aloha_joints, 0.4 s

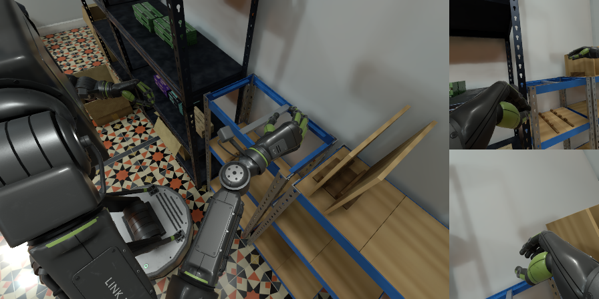R joints -7 53 -10 124 134 25 -32, 500 -263 457, 77 60 -23, 61 -58 54, 26, tips 15 27 124, 21 67 126, 4 68 125, -12 68 121, -28 70 109. L joints -47 43 -8 129 18 12 37, 281 153 286, 45 -67 -59, -79 1 -61, 0, tips 14 -42 123, 21 -51 125, 4 -49 125, -12 -51 122, -28 -53 110. Torso joints 466. Base. Camera 139 -453 828, 37 42 -83, 80 -60 5
[-0.826, 0.758, -0.132, 2.252, 0.311, 0.206, 0.642, 0.00, 0.014, -0.042, 0.123, 0.021, -0.051, 0.125, 0.004, -0.049, 0.125, -0.012, -0.051, 0.122, -0.028, -0.053, 0.110, -0.129, 0.926, -0.178, 2.163, 2.337, 0.439, -0.563, 0.27, 0.015, 0.027, 0.124, 0.021, 0.067, 0.126, 0.004, 0.068, 0.125, -0.012, 0.068, 0.121, -0.028, 0.070, 0.109, 0.466, 0.000, 0.000, 0.000]

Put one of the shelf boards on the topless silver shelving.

[-0.826, 0.757, -0.131, 2.254, 0.311, 0.203, 0.642, 0.00, 0.014, -0.044, 0.122, 0.021, -0.048, 0.125, 0.004, -0.049, 0.125, -0.012, -0.051, 0.122, -0.028, -0.053, 0.110, -0.386, 0.667, 0.026, 2.264, 2.242, 0.708, -0.418, 0.27, 0.015, 0.026, 0.125, 0.021, 0.067, 0.126, 0.003, 0.068, 0.125, -0.012, 0.068, 0.121, -0.027, 0.070, 0.109, 0.465, 0.000, 0.000, 0.000]
